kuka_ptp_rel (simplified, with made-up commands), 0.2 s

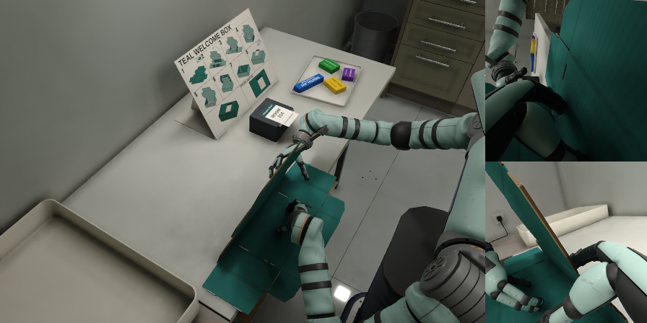R joints 44 29 -25 80 123 -74 22, 506 -28 919, -50 72 -48, 79 61 10, 81, tips 13 -11 103, 18 89 104, 3 90 105. L joints 28 32 -31 119 61 -73 -23, 464 71 856, 56 -1 -83, -7 100 -7, 63, tips 5 -1 104, 14 -78 105, 3 -75 105. Torso joints 232. Base. Camera 215 733 1860, 35 -58 -73, -86 -51 0

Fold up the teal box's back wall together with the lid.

R: PTP_REL {A1 0.86, A2 0.76, A3 -1.11, A4 0.84, A5 -1.01, A6 -2.82, A7 -3.14}
L: GRIP(48.0)
L: SET_thumb({thumb_x 0.9, thumb_y 2.0, thumb_z -0.1})
L: SET_index({index_x 0.9, index_y -2.0, index_z 0.0})
